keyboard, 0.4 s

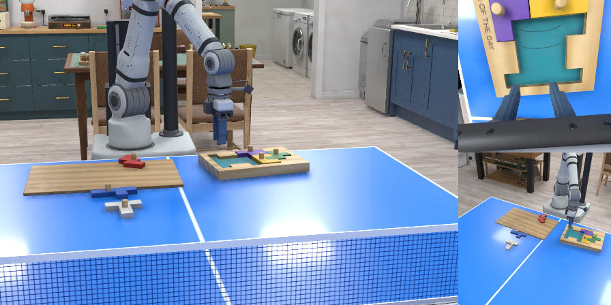R -26 468 1924, 0 100 1, 33 1 -94, 42. Camera 581, 0 26 97, 100 0 0

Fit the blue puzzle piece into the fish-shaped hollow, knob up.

> a91 s77
